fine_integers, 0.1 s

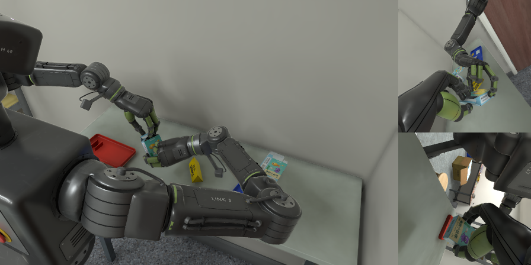R 390 -80 89, 36 80 -48, -91 41 0, 51, tips 16 14 125, 24 80 126, 6 80 126, -10 43 56, -22 42 51. L 405 -36 150, 8 -20 -98, -14 97 -21, 12, tips 15 -33 124, 24 -60 125, 6 -60 125, -10 -40 66, -22 -39 59. Base. Camera -195 -481 773, 70 31 -65, 42 -91 1
38964,-8030,8946,-11696,18002,6964,5116,1572,1355,12463,2368,7974,12554,640,7968,12562,-982,4269,5602,-2184,4198,5082,40453,-3578,15033,-2208,30491,-3140,1213,1492,-3323,12440,2361,-6039,12515,633,-6033,12509,-957,-4020,6605,-2151,-3867,5940,0,0,0

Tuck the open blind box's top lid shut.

38950,-8015,8960,-11693,17998,6967,3613,1685,3167,12239,2282,7031,12449,695,7160,12338,-999,4252,5595,-2152,4199,5074,40300,-3835,14851,-2317,30230,-3764,1200,1509,-3343,12407,2358,-5950,12515,640,-6007,12554,-958,-4023,6615,-2110,-3919,5902,9,6,1
